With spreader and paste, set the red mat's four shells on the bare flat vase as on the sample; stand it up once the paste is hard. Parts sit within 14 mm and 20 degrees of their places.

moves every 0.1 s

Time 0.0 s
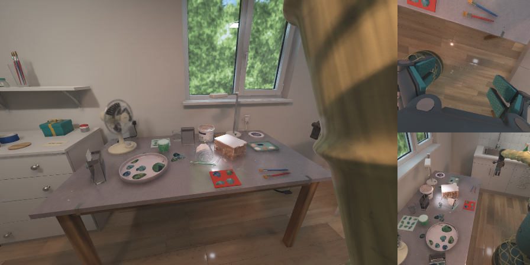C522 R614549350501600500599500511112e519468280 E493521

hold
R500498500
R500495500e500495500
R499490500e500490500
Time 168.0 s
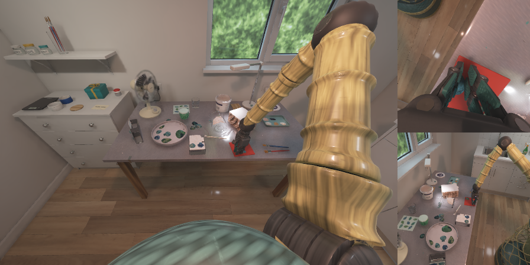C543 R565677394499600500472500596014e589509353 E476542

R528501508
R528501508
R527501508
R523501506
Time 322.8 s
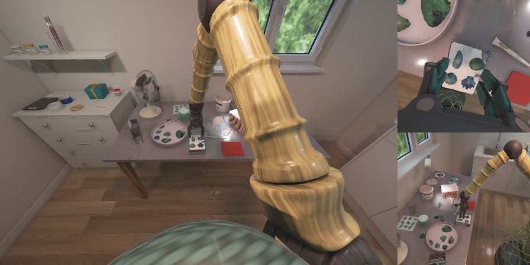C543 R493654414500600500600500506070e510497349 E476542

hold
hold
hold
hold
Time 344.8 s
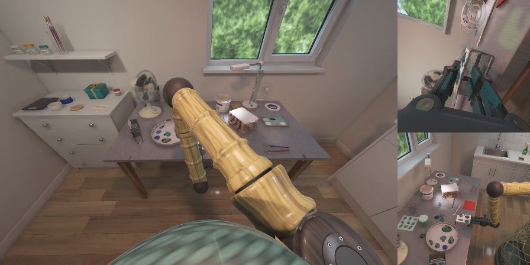C543 R495671389494502600500600498026e478556362 E476542

R498500511
R498500506
R499500502
hold
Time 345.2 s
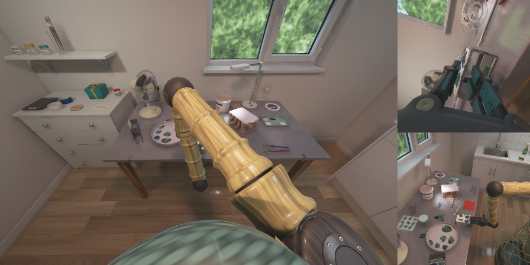C543 R494672392494501600500600499026e478556363 E476542

hold
R500499500500500500474
hold
hold
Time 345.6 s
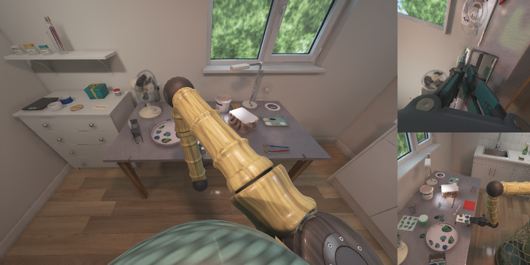C543 R494671392494501600500600499007e479556363 E476542

hold
hold
hold
hold
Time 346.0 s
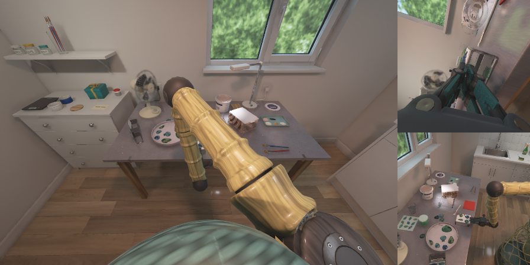C543 R494671392494501600500600499004e478556362 E476542

hold
R500492502494500500500
R500484505488500500500e508455494
R499478508484500500500e513440490
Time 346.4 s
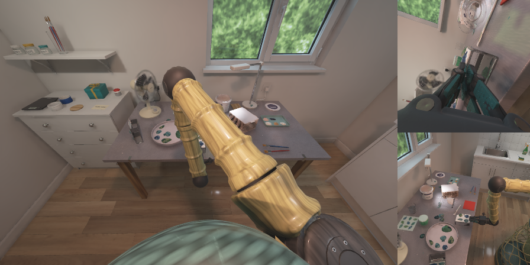C543 R495667393494513599501599487004e480547361 E476542

R499476509483500500500e519434488
R499475509482500499500e525432485
R499475510481500499500e530432482
R499476510481500499500e532436480
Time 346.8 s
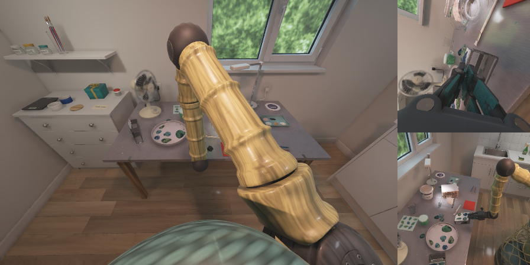C543 R494658398494539592503592461004e489519355 E476542

R499478510481500499500e533442479
R500480510481500499500e532449477
R500481511481500500500e531454477
R499482511482500500500e526461478
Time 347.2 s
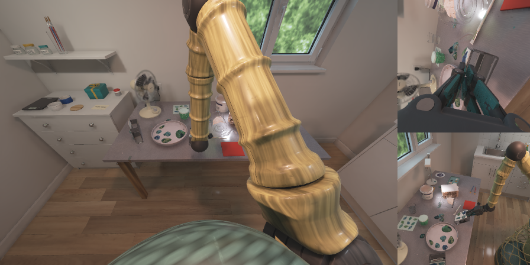C543 R495650402495563577504578437004e502497345 E476542

R499483512482500499500e520468479
R499486513481500499500e513475480
R499487514481500499500e505481481
R499489515482500499500
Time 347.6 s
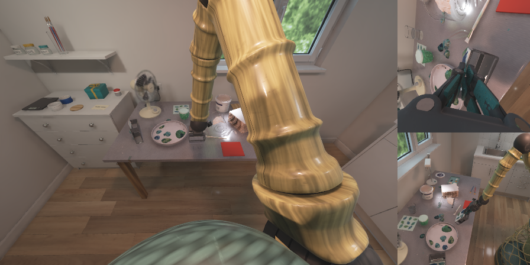C543 R494645408496582557505557418004e507485337 E476542

R499490516482500499500
R498492517482500499500
R498494518483500498500
R498496519483499498500
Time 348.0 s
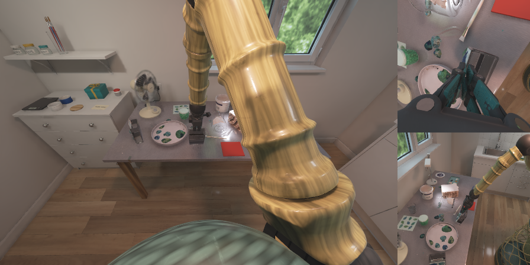C543 R494643416498595532506532405004e501486334 E476542

R499498520484500499500
R500500518485500499500
R500501516487500499500
R499502513490500499500
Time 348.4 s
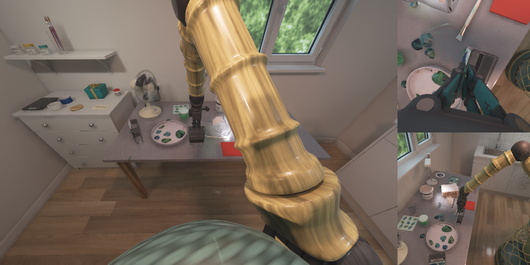C543 R494643424499599510506510401004e496493340 E476542

R499502510493500499500
R499503509494500499500
R499502508494500500500
R500501505496500500500
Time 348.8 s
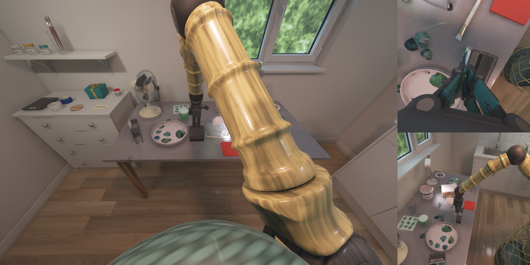C543 R494645427500600500506500400004e496500345 E476542

hold
R500499499
hold
hold
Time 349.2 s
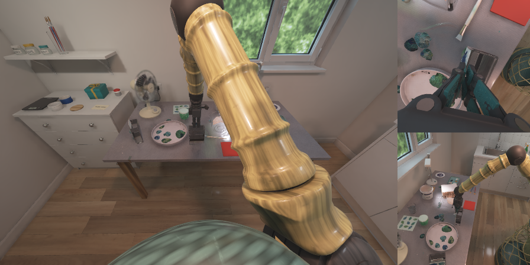C543 R494645428500600501506501400004e495500345 E476542

R500500499
R500501499
hold
hold
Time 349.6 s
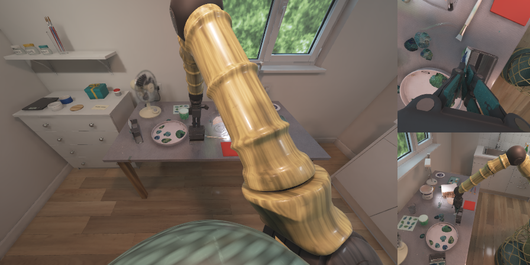C543 R494645428501600501506501400004e495501345 E476542

R500498500500500500500
hold
hold
hold
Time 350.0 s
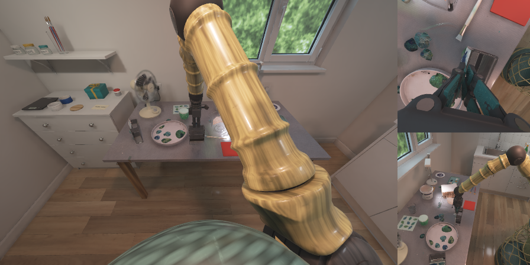C543 R494645428501600501506501400004e495501345 E476542

hold
hold
hold
hold
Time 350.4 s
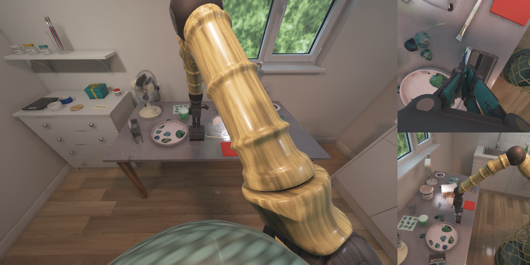C543 R494645428501600501506501400004e495501345 E476542

R500499499500500500520
hold
hold
hold
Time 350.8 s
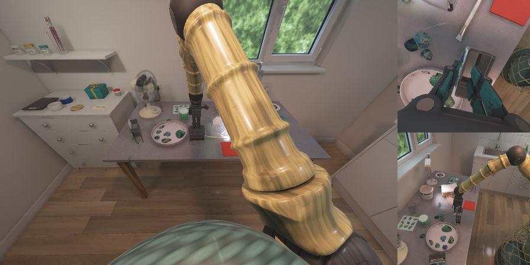C543 R494645428501600501506501400026e495500345 E476542

hold
hold
R500500500
hold
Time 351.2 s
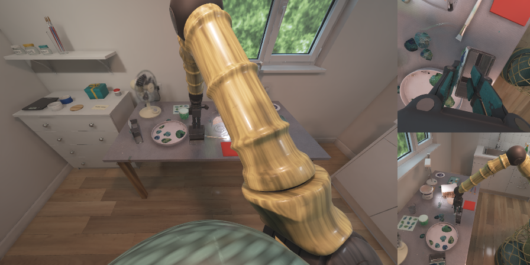C543 R494645428501600501506500400026e495501345 E476542

R500498500
R500491499500500501500
R500484499
R500477501
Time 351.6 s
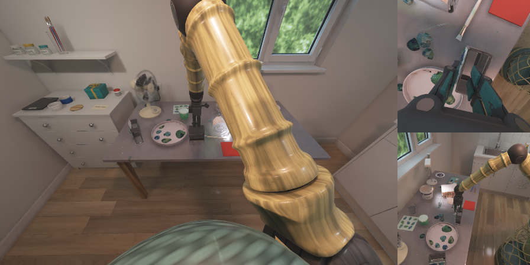C543 R494641428500600501506501400026e496498344 E476542

R499473506
R498469516
R500468528
R503476544
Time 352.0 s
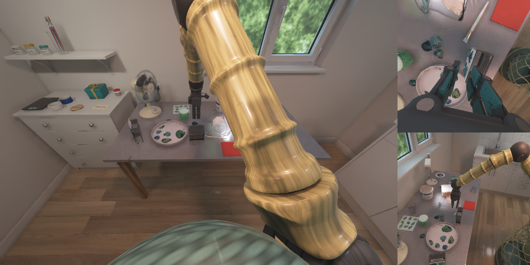C543 R494627437500600501506501400026e497495342 E476542

R507486555
R508495556
R508498550
R505498536
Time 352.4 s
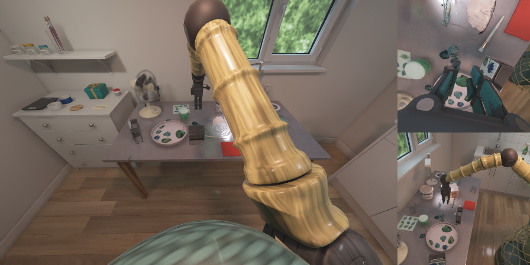C543 R497625459500600500506500400026e501507353 E476542

R503499523
R501500510
R500500503
hold
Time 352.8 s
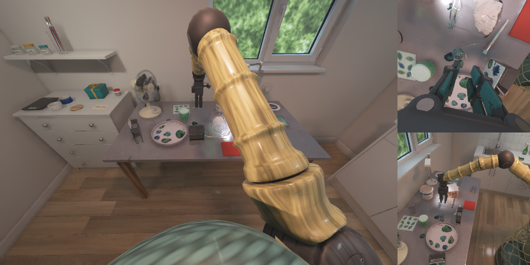C543 R498625463500600500506500400026e503512357 E476542

hold
hold
hold
hold
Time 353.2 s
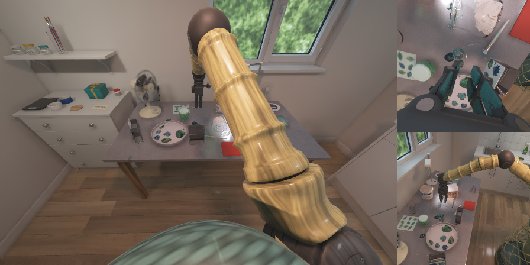C543 R498625463500600500506500400026e503512357 E476542

hold
hold
hold
hold
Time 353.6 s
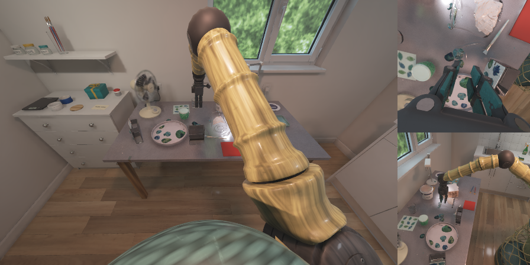C543 R498625463500600500506500400026e503512357 E476542

hold
hold
hold
hold
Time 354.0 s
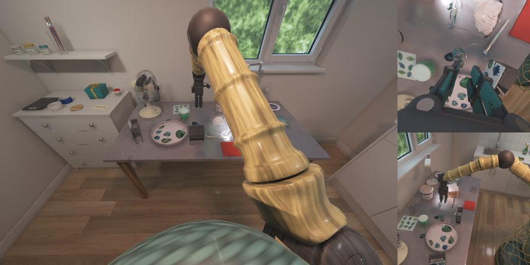C543 R498625463500600500506500400026e503512357 E476542

hold
hold
hold
hold
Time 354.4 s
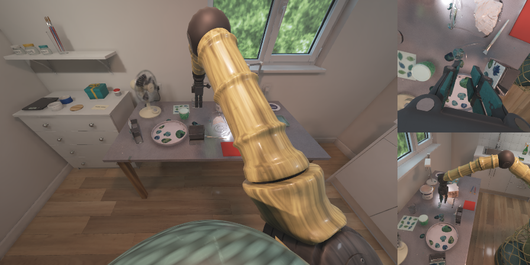C543 R498625463500600500506500400026e503512357 E476542

done
